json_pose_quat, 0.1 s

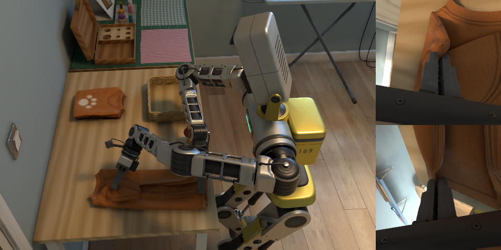R 269 64 37, 0 76 -64, -2 -64 -76, 2. L 583 29 49, 47 58 -67, -5 -74 -67, 3. Base. Camera 381 918 1271, -5 -69 -72, -100 7 0
{"right": {"position": [0.269, 0.064, 0.037], "rotation": [0.422, -0.907, 0.009, 0.004], "gripper": 0.002}, "left": {"position": [0.583, 0.029, 0.049], "rotation": [0.344, -0.907, 0.109, -0.216], "gripper": 0.003}, "base": [0.000, 0.000, 0.000]}

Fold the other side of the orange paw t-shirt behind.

{"right": {"position": [0.269, 0.061, 0.030], "rotation": [0.441, -0.897, 0.008, 0.003], "gripper": 0.000}, "left": {"position": [0.581, 0.027, 0.040], "rotation": [0.360, -0.899, 0.109, -0.224], "gripper": 0.005}}
